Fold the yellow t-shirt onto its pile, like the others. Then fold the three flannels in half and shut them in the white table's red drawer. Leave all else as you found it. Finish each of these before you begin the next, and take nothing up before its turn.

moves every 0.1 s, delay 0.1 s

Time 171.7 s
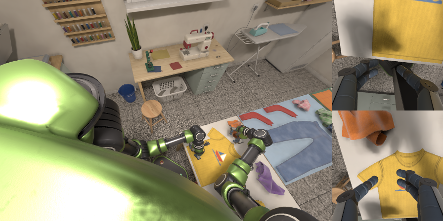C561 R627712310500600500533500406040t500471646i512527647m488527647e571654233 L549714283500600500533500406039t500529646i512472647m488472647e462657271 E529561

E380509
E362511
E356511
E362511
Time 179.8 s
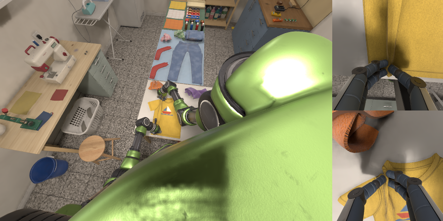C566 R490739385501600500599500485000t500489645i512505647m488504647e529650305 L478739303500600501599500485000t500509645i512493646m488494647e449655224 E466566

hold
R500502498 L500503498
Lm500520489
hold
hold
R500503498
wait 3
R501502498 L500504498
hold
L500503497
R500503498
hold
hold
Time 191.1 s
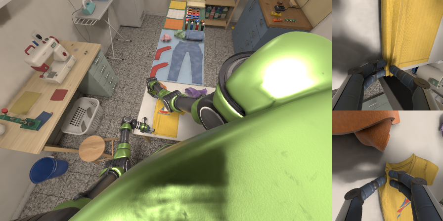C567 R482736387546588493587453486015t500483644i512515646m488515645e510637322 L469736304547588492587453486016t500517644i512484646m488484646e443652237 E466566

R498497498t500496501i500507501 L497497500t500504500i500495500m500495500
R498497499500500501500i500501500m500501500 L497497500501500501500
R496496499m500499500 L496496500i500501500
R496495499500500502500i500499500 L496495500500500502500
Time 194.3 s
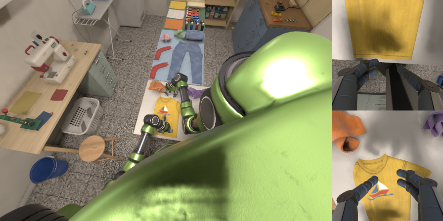C566 R510714381503600500599497485040t500471646i512528647m488528646e536654293 L498714299503600500599497484041t500530645i512472647m488471646e450655220 E466566

R517501495500500502500 L517502495500500502500
R515501496500500502500 L515502496
R510501497 L511501497
R506500498
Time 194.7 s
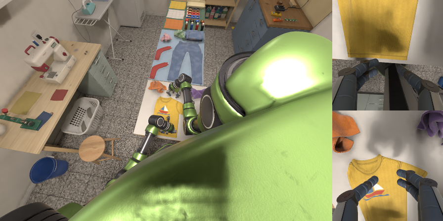C566 R516715380500600500599499485040t500471646i512528647m488528646e537654291 L503715298501600500599499484041t500530645i512472647m488471646e451655222 E466566

hold
hold
hold
R500503499 L501504499
R501508500 L502509500
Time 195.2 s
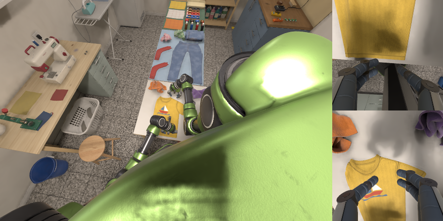C566 R518715380500600500599500485040t500471646i512528647m488528646e537654291 L505715298500600500599500484041t500530645i512472647m488471646e452655222 E466566

R502514500 L504515500501499501500
R502518500 L505519501
R502522500501499500500 L505522501
R502524499 L504524501500500500500
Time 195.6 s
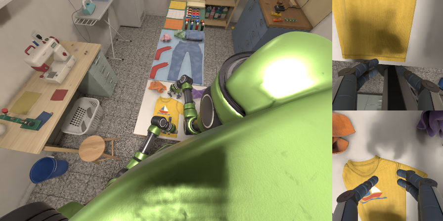C566 R518719381500600500599500485040t500471646i512528647m488528646e537654292 L506719298500600500599500485041t500530645i512472647m488471646e452655223 E466566

R502525499 L503526500
R501526499 L502526499
R500525499 L501525499
R500524499 L500524499
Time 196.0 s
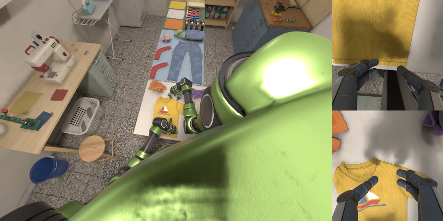C566 R519727381500600500599500485040t500471646i512528647m488528646e538654293 L507727299500600500599500485041t500530645i512472647m488471646e453654225 E466566

R500520499 L500521499
R500517499 L499518498
R500511499 L500511499
L500506499
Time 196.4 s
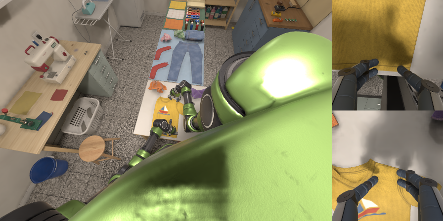C566 R519734381500600500599500485040t500471646i512528647m488528646e537653295 L507735299500600500599500485041t500530645i512472647m488471646e454654227 E466566

hold
hold
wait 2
R500500498 L499500499
R500501498 L499502499
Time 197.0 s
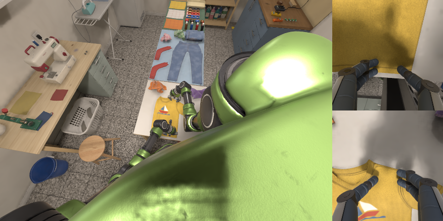C566 R519736381500600500599500485040t500471646i512528647m488528646e537653296 L507736299500600500599500485041t500530645i512472647m488471646e455654227 E466566

R500502498 L499503499
R500502499 L500503498
R500502499 L500503498
R500502499 L500503498
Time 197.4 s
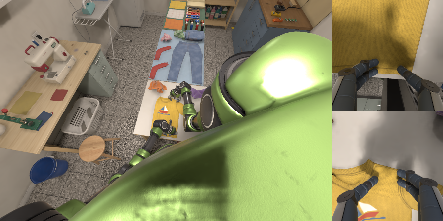C566 R519737381500600500599500485040t500471646i512528647m488528646e538653296 L507737299500600500599500485041t500530645i512472647m488471646e455654227 E466566

R500502499 L500504499
R499502499 L500504499
R499503499 L500504499
L500504499
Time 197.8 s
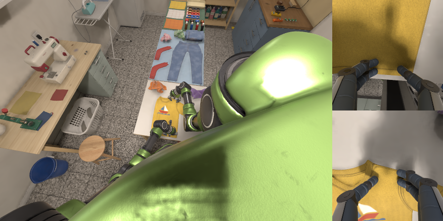C566 R519738381500600500599500485040t500471646i512528647m488528646e538653296 L507738299500600500599500485041t500530645i512472647m488471646e455654228 E466566

R500502499 L500504499
R500502499
R500502499 L499504498m500501500
Lt500500501
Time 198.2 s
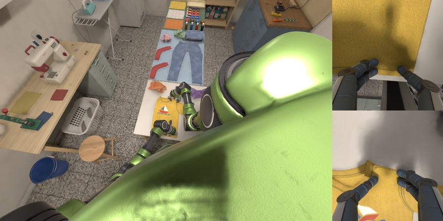C566 R519739381500600500599500485040t500471646i512528647m488528646e538653297 L508739299500600500599500485040t500529645i512472646m488472646e455654229 E466566

Lm500501501
hold
Rm500500501
hold
Rt500505500i500496500m500497501 Lt500496500i500504500m500505500
R499501499i500495500m500495500 L498503499t500495500i500505500
R498502499t500506500 L497503499t500495500m500505500
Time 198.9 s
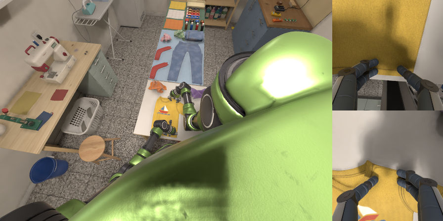C566 R519739381500600500599500485039t500471646i512527647m488528647e538653298 L507739300500600500599500485039t500529646i512473646m488472647e455654229 E466566

R497502499t500506500i500495500m500495500 L496503499t500495500i500505500m500505500
R496502499t500506500i500495500m500495500 L495503498t500495500i500505500m500505500
R496501499t500506500i500495500 L495502498t500495500m500505500
R495502499t500506500i500495500m500496500 L495503498t500495500i500504500m500505500
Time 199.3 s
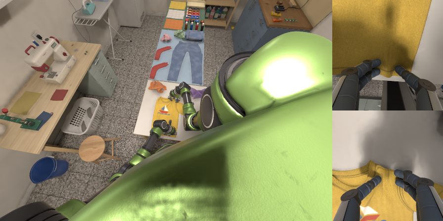C566 R518739381500600500599500485027t500478646i512522647m488523646e537653298 L507739300500600500599500484029t500524645i512478646m488478646e455654229 E466566

R496502499t500506500i500495500m500496500 L495503498t500495500i500504500m500504500
R496502499t500506500i500495500m500496501 L495503498t500495500i500504500m500504500
R496502499t500506500i500495500m500496501 L495503498t500496500i500504500m500504500
R496502499t500506500i500495500m500496501 L495503498t500496500i500504500m500504500
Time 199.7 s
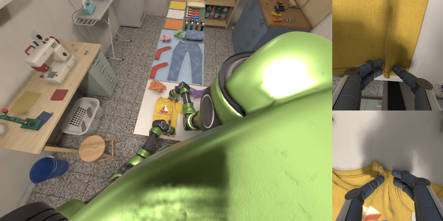C566 R517739382500600500599500485015t500485646i512517647m488519646e537653298 L505739300500600501599500485018t500518645i512483646m488483646e454654228 E466566

R496502499t500506500i500495500m500495500 L495503499t500496500i500504500m500504500
R495502499t500506500i500495500m500495500 L495503499t500496500i500504500m500504500
R495502499t500506500i500495500m500495500 L495503499t500496501i500504501m500504501
R496502499t500506500i500494500 L495503498t500496501i500504501m500504501
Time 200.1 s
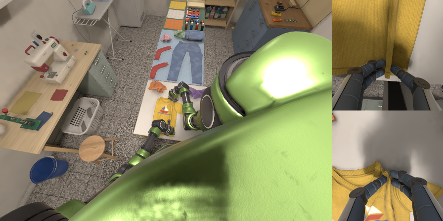C566 R515739382500600500599500485004t500491646i512512647m488514646e537652299 L504739300500600500599500485010t500514645i512487646m488487646e454654228 E466566

Rt500506499m500495500 L496503498t500496500i500504500m500504500
Rt500502499i500498499 Lt500495500i500505500m500505500
Rm500494500 Lt500494500i500505500m500505500
R499502498t500508496i500493497m500495498 Lt500499500i500505500m500505500
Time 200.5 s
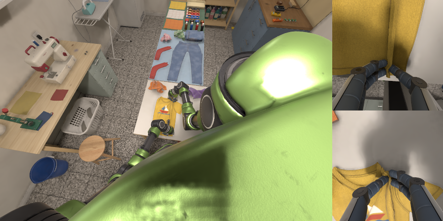C566 R515739382500600501599500485000t500494647i512511648m488512647e536652299 L503739300500600501599500484002t500510646i512491647m488491647e454654228 E466566

Rt500518491i500485494m500488495 Li500506500m500506500
R499502498t500527484i500477490m500481491 L499503498t500501499i500507499m500507499
Rt500529481i500476488m500479489 Lt500493498i500505498m500505498
Rt500528482 Lt500482492i500512494m500512494
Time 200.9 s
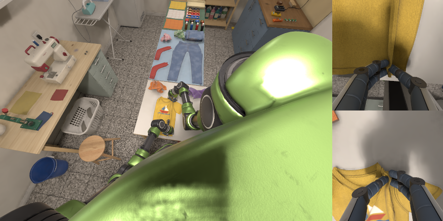C566 R515739382500600500599500485000t500495646i512510647m488511647e537652299 L503739300500600501599500485000t500511646i512495648m488494647e454654228 E466566

Lt500473485i500518489m500518489
Rm500480490 Lt500472483i500521488m500521488
Li500520488
hold
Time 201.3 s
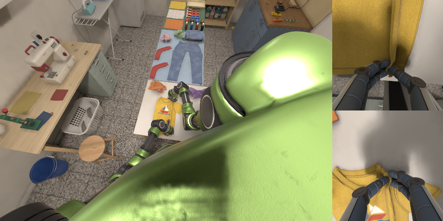C566 R515739382500600501599500485000t500495646i512510647m488510646e537652298 L503739300500600500599500485000t500508645i512496646m488495646e454654228 E466566

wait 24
R500498498 L499498498
R499493498 L498494497
R499488499 L497489498
R498484500 L497485498
R497482500 L496482498
